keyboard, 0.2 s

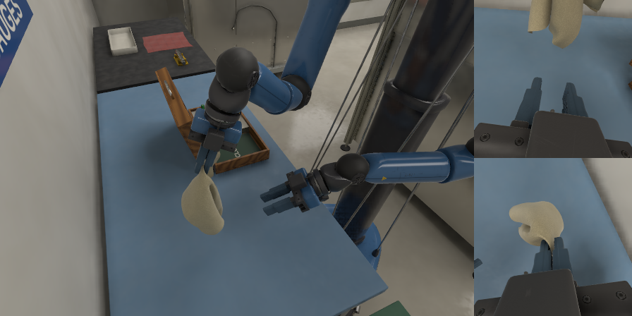R -78 423 412, -35 93 -14, -94 -34 7, 6. L 75 573 424, -88 47 -11, -12 0 99, 32. Base. Camera 691, -1 69 72, 100 1 0

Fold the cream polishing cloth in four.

R> r4 w1 i3 q8 j1 x3
